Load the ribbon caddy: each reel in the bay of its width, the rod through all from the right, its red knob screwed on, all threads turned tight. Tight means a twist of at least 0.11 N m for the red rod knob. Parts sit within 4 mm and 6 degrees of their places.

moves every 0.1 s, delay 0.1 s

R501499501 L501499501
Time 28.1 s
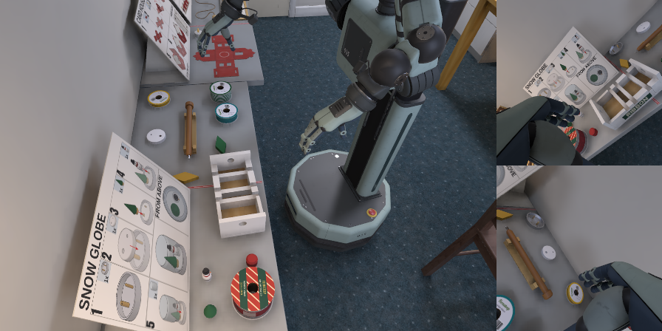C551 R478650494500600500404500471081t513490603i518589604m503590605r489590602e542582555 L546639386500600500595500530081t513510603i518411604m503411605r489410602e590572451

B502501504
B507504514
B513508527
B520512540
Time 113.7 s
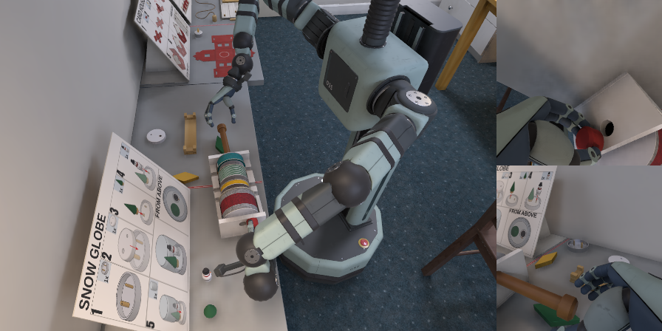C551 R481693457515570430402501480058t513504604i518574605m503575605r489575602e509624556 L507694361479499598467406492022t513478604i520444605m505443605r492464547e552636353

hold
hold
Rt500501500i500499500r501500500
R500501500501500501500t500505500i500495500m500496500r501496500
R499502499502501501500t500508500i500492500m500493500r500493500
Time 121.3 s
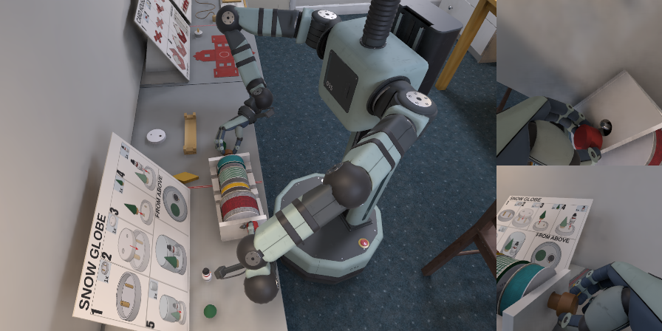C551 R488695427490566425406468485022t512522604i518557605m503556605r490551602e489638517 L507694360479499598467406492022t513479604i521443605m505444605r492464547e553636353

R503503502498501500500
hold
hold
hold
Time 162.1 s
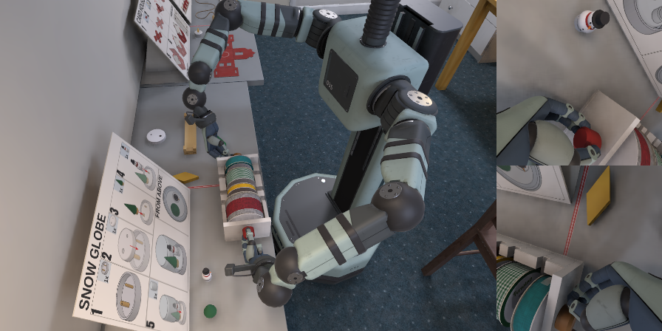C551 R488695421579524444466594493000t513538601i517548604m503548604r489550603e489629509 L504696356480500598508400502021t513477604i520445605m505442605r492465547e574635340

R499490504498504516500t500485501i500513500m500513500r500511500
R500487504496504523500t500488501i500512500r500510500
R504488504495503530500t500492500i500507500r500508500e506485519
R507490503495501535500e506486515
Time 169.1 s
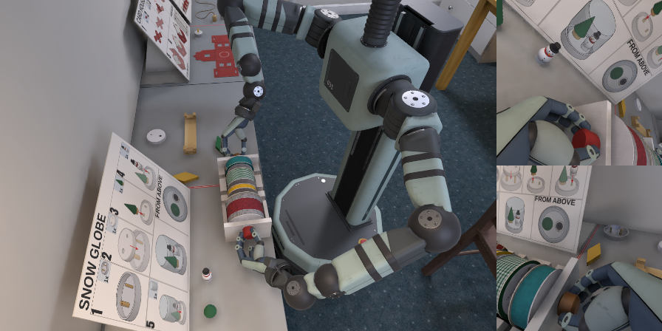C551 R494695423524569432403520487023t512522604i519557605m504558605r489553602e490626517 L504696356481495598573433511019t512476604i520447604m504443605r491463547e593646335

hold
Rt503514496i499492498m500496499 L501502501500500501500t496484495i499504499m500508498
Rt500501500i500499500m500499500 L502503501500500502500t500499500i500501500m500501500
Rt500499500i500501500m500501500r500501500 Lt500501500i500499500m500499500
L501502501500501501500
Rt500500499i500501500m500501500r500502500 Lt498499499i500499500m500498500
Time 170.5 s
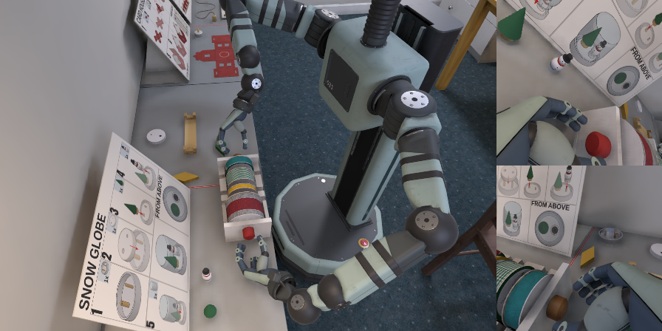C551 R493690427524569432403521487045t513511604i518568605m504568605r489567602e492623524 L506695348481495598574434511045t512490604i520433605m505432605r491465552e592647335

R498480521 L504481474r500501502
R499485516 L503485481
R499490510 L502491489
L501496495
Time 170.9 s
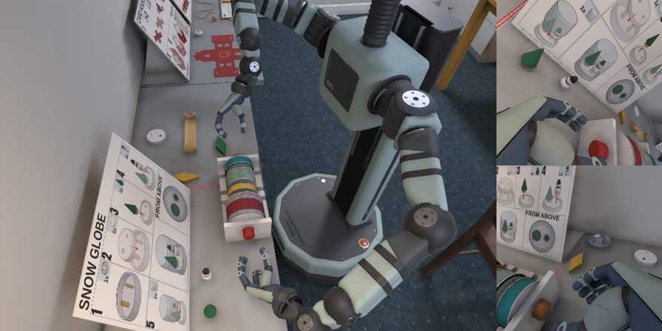C551 R492682436524569432403521487045t513511604i518568605m504568605r489568602e497618536 L507688336481495598575434511045t513490604i520433605m505432605r491466555e590645336

hold
R501500501
hold
hold
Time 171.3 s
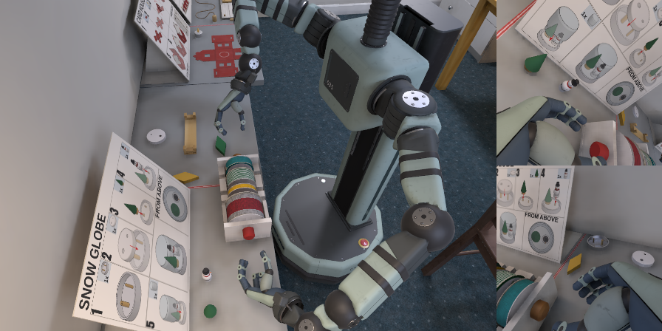C551 R491681436524569432403521487045t513511604i518568605m504568605r489568602e497618536 L507687335481495598575434511045t513490604i520433605m505432605r491466555e590645336

hold
hold
hold
hold
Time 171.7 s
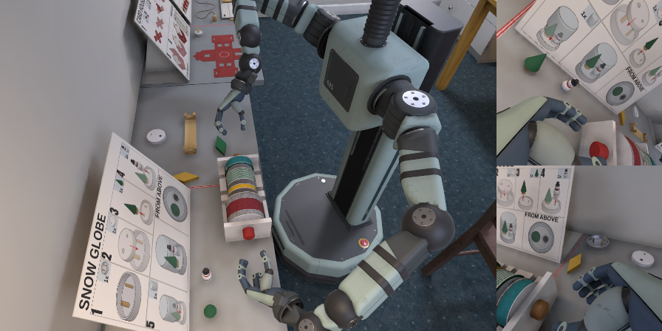C551 R491681437524569432403521487045t513511604i518568605m504568605r489568602e497618536 L507687335481495598575434511045t513490604i520433605m505432605r491466555e590645336

hold
hold
hold
hold
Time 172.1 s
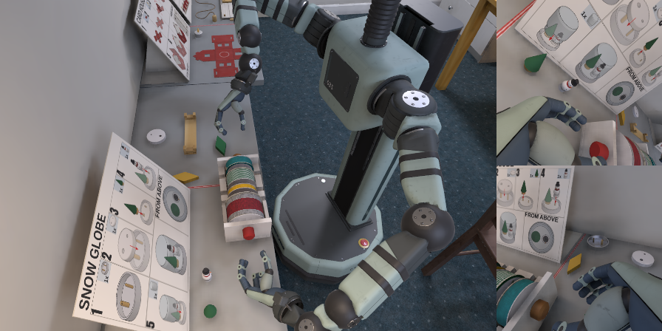C551 R491681437524569432403521487045t513511604i518568605m504568605r489568602e497618536 L507687335481495598575434511045t513490604i520433605m505432605r491466555e590645336

done
